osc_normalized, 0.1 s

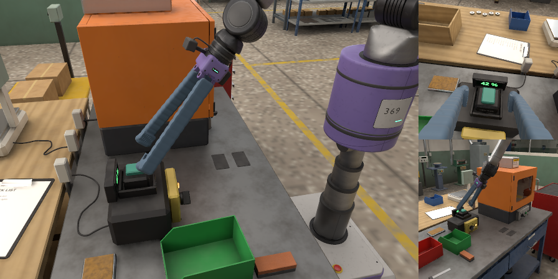R 281 -885 224, 0 -62 -79, -100 0 0, 102. Camera 975 -858 700, -82 17 -55, 20 98 0

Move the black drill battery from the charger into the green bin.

[0.000, -0.033, -0.039, 0.000, 0.000, 0.000, -0.04]
